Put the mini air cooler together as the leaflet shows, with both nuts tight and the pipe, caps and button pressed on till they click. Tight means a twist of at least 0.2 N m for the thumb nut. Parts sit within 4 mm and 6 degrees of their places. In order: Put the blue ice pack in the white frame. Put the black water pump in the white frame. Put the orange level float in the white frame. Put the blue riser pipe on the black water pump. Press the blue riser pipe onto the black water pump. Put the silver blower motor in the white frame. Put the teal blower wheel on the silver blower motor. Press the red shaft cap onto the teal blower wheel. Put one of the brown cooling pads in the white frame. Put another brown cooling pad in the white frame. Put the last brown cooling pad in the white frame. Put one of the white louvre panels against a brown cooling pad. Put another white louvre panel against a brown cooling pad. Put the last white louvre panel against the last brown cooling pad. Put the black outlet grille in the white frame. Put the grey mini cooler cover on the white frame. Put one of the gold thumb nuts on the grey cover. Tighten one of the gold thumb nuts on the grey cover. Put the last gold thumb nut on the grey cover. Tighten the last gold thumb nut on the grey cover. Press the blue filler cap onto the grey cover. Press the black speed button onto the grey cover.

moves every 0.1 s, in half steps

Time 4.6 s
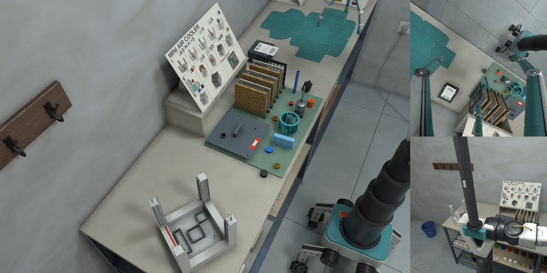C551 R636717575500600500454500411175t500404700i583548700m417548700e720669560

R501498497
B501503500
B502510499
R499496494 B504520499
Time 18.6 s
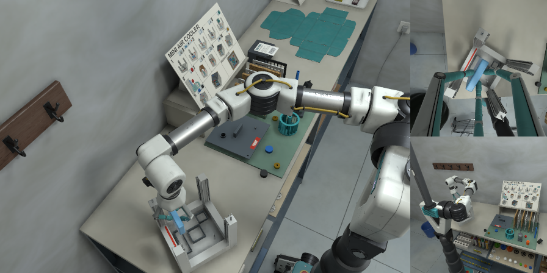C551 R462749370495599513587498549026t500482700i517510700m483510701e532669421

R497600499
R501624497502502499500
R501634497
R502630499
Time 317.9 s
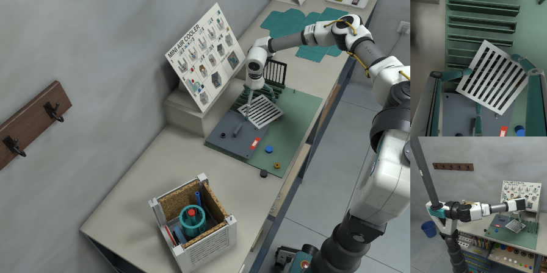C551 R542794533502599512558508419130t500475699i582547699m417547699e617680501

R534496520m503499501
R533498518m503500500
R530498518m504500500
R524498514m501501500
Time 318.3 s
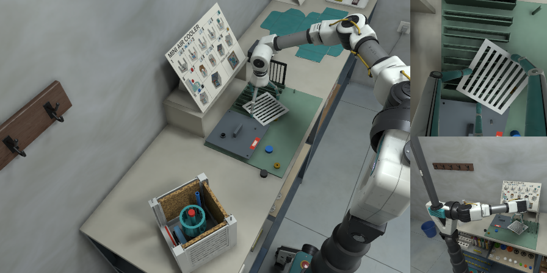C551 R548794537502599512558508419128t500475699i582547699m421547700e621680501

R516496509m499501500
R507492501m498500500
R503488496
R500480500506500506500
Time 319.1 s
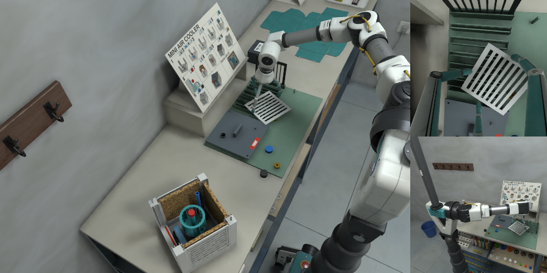C551 R549790541494598518557518420129t500475699i582547699m419547700e631677501

R502482508511498519500
R500488504507500512500
hold
hold
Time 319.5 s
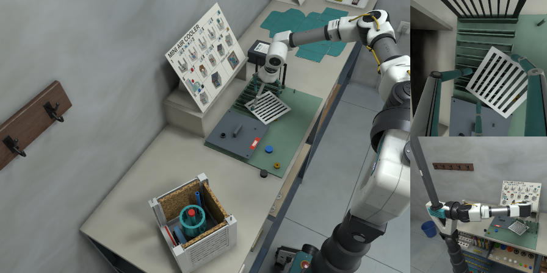C551 R549788543483596524555529422129t500475699i582547699m419547700e637677501

hold
hold
Rt500507500i506504498m492504497
Rm491505497
Ri506504498m492504497
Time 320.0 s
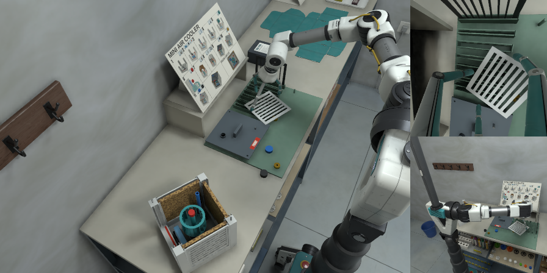C551 R549788543483596524555529422134t500481699i587550698m412551698e637677501

Ri504503499
Ri503502499
Rm499501500
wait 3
R503508494
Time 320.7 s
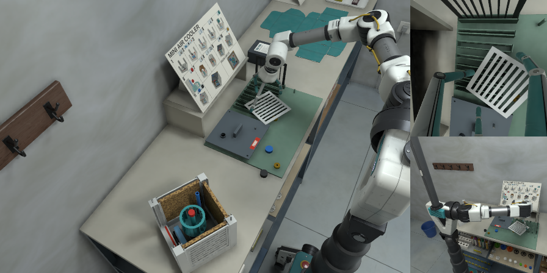C551 R549788543483596524555529422140t500482699i591553696m408553696e637677501

R507518492499502498500
R507528492
R505530493
R502528495500502500500
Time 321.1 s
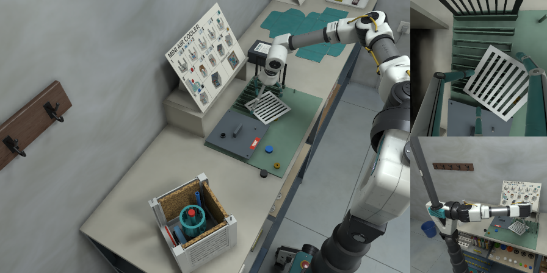C551 R549792542484596523555528421140t500482699i591553696m408553696e635678501

R503522496
R501516497
R503512496
R501506497
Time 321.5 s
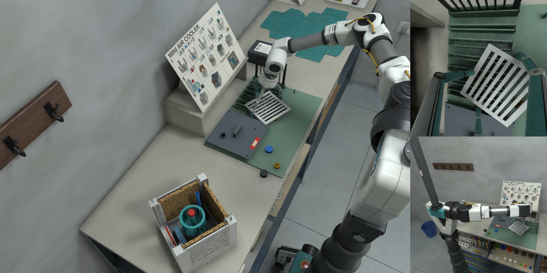C551 R549796542484596523554528421140t500482699i591553696m408553696e634680501

hold
hold
R500498496
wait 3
Ri493496503m507496502
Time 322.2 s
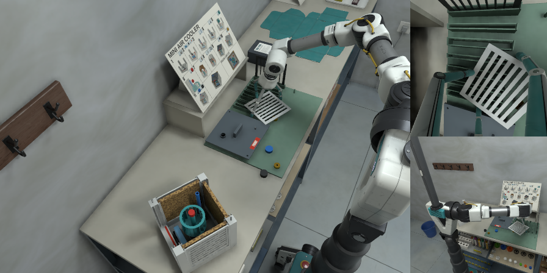C551 R549797542484596524554528421139t500482699i591552696m409553696e634680501

Rm506497502
Ri494496502m506497502
Ri494497502m507496502
Rt500501500
Rt500502500
Rt500503500m506499502
Rt500504499
Rt500505499m505499502
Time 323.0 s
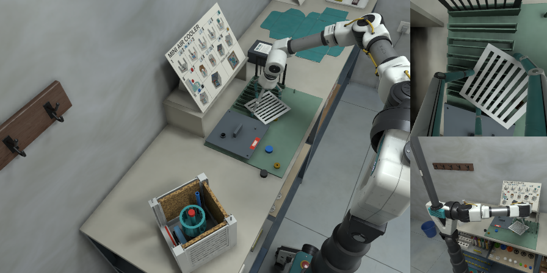C551 R549796542484596524554528421131t500482700i587549698m414549698e634680501

hold
hold
R503492496
R503484496
R501476497
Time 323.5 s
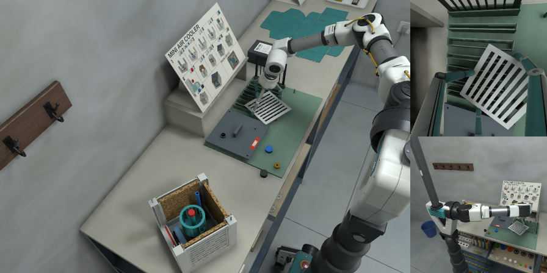C551 R549796542484596524554528421131t500483700i587550698m414550698e634680501

R500472496
R501474497
R501476497
R503482496
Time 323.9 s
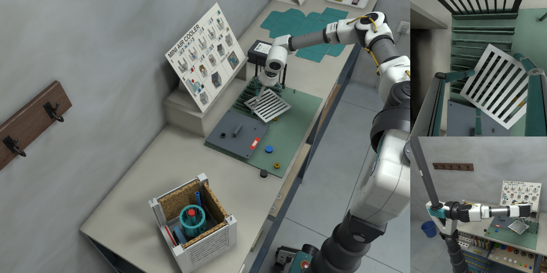C551 R549792542484596524554528421131t500483700i587550698m414550698e636679501

hold
hold
hold
R499474498500504500500e498490501
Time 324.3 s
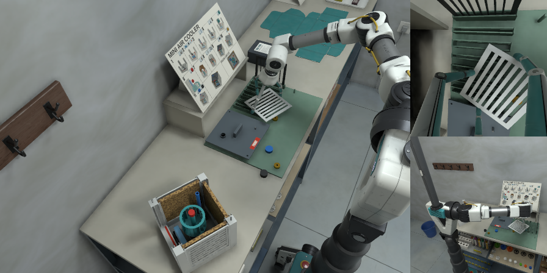C551 R550791542484596524554528421131t500483700i587550698m414550698e636678501

R497456499500508500500
R497450499503520496500
R501464497503530494500
R501476497505542493500
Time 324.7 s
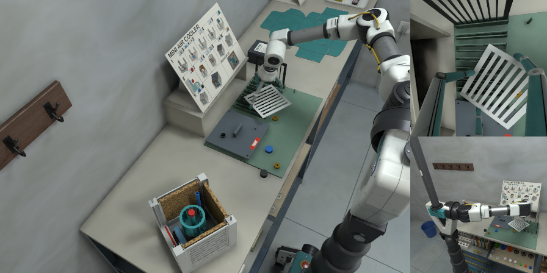C551 R549784543489596526544528415131t500483700i587550698m414550698e636675501

R502478499508550493500
R504478498511554494500
R504478498513556495500
R504478500516556496500
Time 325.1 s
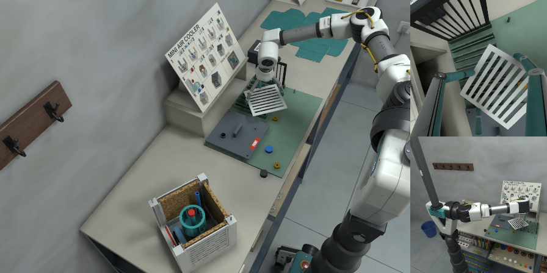C551 R551782543500595533520532407131t500483700i587550698m414550698e630674501

R504480500518556495500e448490501
R504480500519556497500e446492498
R504480498521554497500e445492496
R501478497526552497500
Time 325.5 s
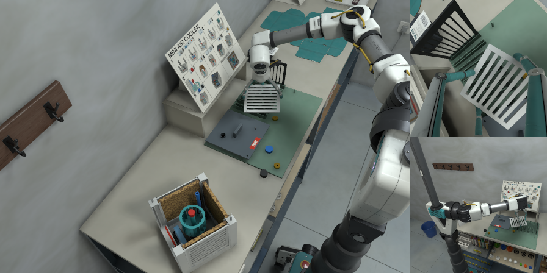C551 R552778545516590541487543411131t500483700i587550698m414550698e621672501

R500476496530548497500
R495476491537542493500
R491476489543536490500
R486476483550528486500
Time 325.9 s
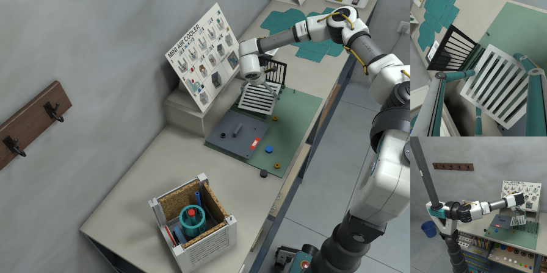C551 R552774545531578554469562428131t500484700i587550698m414550698e609671500

R482474480554520482500
R479474478555512476500
R477474479556506474500
R474476478555502472500e384534447
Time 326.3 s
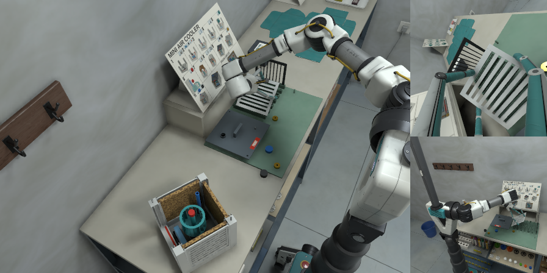C551 R550768543544552573474585455131t500484700i587550698m414550698e591674494

R476478477553500471500e387542441
R478478480548500471500
R481482483541500475500
R484490488532500483500
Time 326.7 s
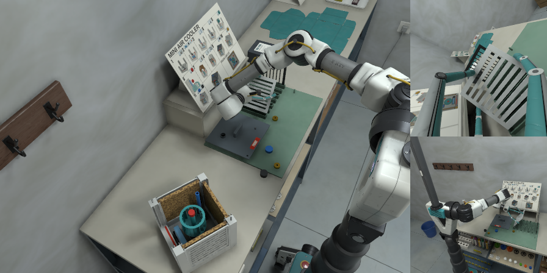C551 R546763541550522583489597480131t500484700i587550698m414550698e573681485

R487498493519500489500
R491502496511500494500
hold
hold
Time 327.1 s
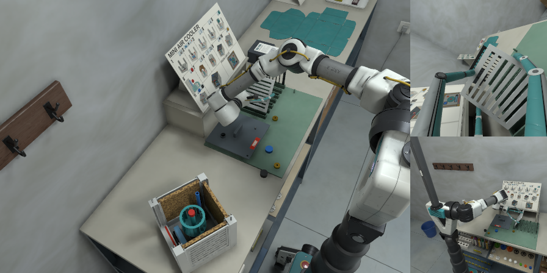C551 R544763541551515585493599487131t500484700i587550698m414550698e568685480

R501498497
hold
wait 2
R499502494503500501500
R497508490504500500500
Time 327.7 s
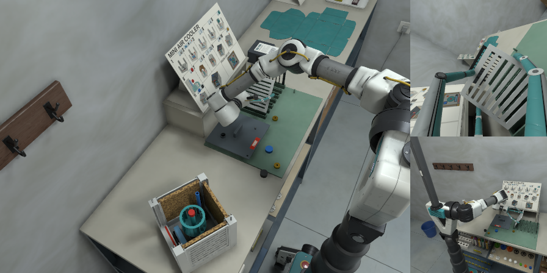C551 R544764540551515585493599487131t500484700i587550698m414550698e568686480

R496516489506500499500
R494520489
R497522490
R497522490
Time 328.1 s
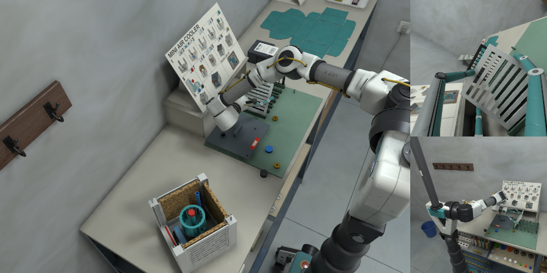C551 R543768539551512585493599490131t500484700i587550698m414550698e566690477

R500520491
R499518494
R501510497498498501500
R501506497
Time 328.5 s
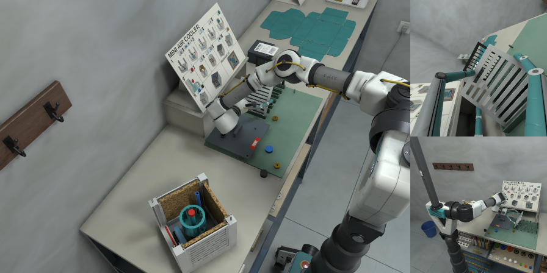C551 R543771539551512585493599489131t500484700i587550698m414550698e565693476

hold
R503498496500500500500
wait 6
Rt500498499i512507494m488507494
Rt500497499i514508493m486508493
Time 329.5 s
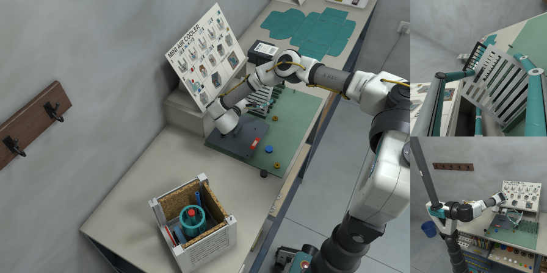C551 R543771539551513585493599489134t500484699i588551697m412551697e565693476

Rt500496499i514508492m486508492
Rt500499500i503502498m496502498
Rt500501501i497499502m502499502
Rt500502501i496498503m504497503
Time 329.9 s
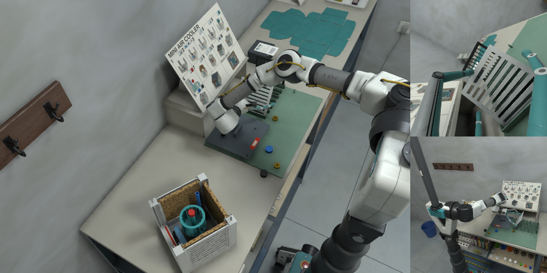C551 R543771539551513585493599489155t500481699i600558691m400558690e565693476

Ri497498502
Rm502499501
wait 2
R488490475t500495500i482490506m518490506
R478482455i478487506m523487506
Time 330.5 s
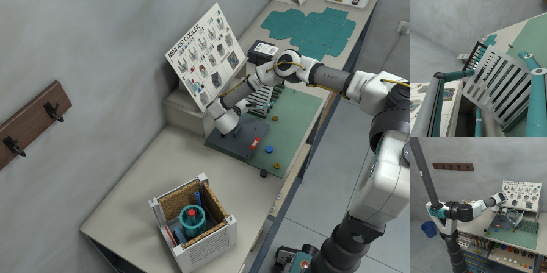C551 R543771538551513585493599489140t500481700i591553695m409553695e565693476

R477476454493500499500t500496500i481489504m519489504
R489474467484498500500t500504499i492497503m508497503
R506470485468496500500t500512497i482493507m518493507
R515466494454494500500t500517494i475486506m525486506
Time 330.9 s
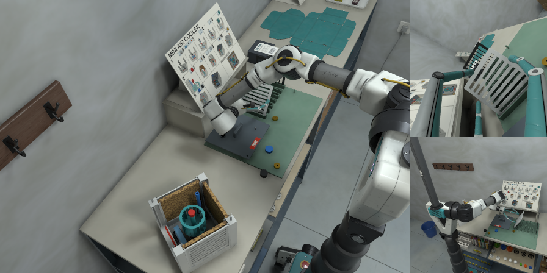C551 R540768532550518585494598483118t500480699i577544700m423544699e565688478

R522456499438490500500t500517493i470483504m531483504
R524450498427484499500t500487503i508505496m492505496
R527446499419476499500t500481506i515509495m485509495
R528448501419468499500i509505496m491505496
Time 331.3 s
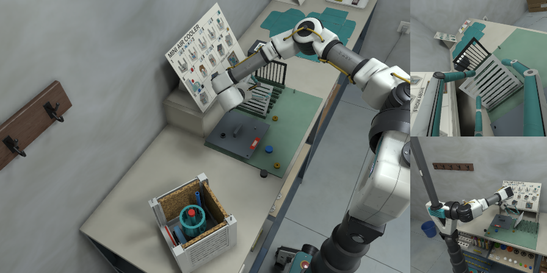C551 R543763532543552574498582443102t500480698i566538701m434538701e583671491

R524454503422460495500i494497498m506496498
R522462506426454490500i491495499m509494499
R516470507433446487500i490494500m510494500
R512478509438438484500i489494500m511494500e588486518
